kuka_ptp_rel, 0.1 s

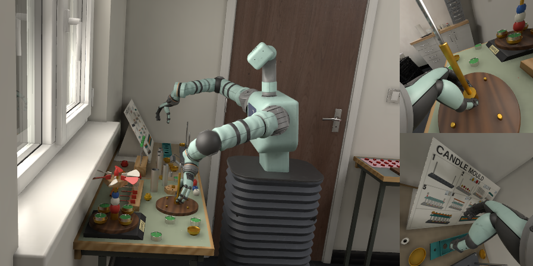R joints 71 87 -61 116 92 -105 127, 501 -381 222, 0 0 -100, 70 -71 0, 60, tips 13 3 105, 20 76 105, 5 76 105. L joints 75 47 -95 114 110 -140 -101, 416 235 35, 40 12 -91, 29 -96 0, 21, tips 14 -20 104, 20 -54 105, 5 -54 104. Torso joints 239. Base. Camera 490 1793 689, -9 -97 -23, -99 7 9

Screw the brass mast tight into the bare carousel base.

R: GRIP(60.4)
L: PTP_REL {A1 -2.24, A2 1.77, A3 1.33, A4 2.48, A5 -5.89, A6 0.28, A7 -5.97}
L: GRIP(6.1)
